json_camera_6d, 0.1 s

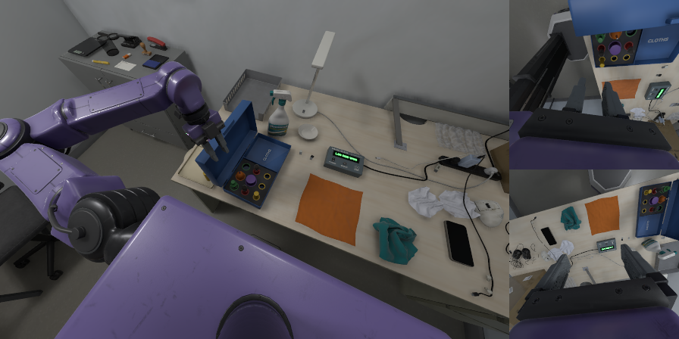R 399 -93 181, 0 47 88, -91 -37 20, 94. L -110 -53 529, 27 66 70, 70 -64 32, 32. Base. Head 25 62. Camera 745, 0 -47 -88
{"right": {"position": [0.399, -0.093, 0.181], "rotation": [-0.421, 0.801, -0.426, -0.907, -0.373, 0.195], "gripper": 0.094}, "left": {"position": [-0.110, -0.053, 0.529], "rotation": [-0.659, -0.405, 0.634, 0.700, -0.638, 0.320], "gripper": 0.032}, "base": [0.000, 0.000, 0.000], "head": [0.435, 1.082]}

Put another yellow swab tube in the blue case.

{"right": {"position": [0.399, -0.093, 0.181], "rotation": [-0.421, 0.801, -0.426, -0.907, -0.372, 0.196], "gripper": 0.094}, "left": {"position": [-0.172, -0.078, 0.547], "rotation": [-0.694, -0.318, 0.646, 0.641, -0.681, 0.353], "gripper": 0.032}, "base": [0.000, 0.000, 0.000], "head": [0.434, 1.082]}
